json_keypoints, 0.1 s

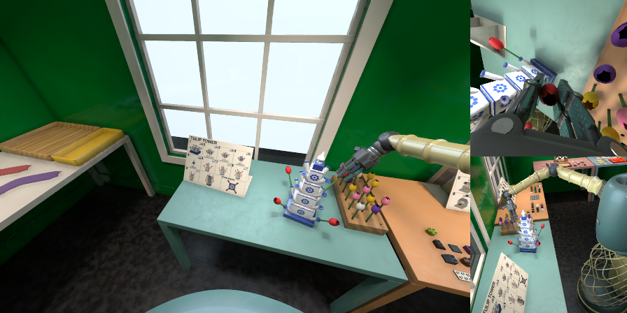R 858 -341 213, -18 52 -84, -7 -85 -52, 28. Base. Camera 134 22 792, 76 21 -61, 27 -96 0
{"arm": {"points": [879.0, -404.1, 313.5, 859.7, -321.1, 225.7, 856.1, -361.9, 200.9]}, "base": [0.0, 0.0, 0.000]}

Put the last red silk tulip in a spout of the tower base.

{"arm": {"points": [871.8, -396.7, 307.4, 851.3, -316.9, 217.3, 848.2, -355.2, 195.1]}, "base": [0.1, 0.0, 0.000]}
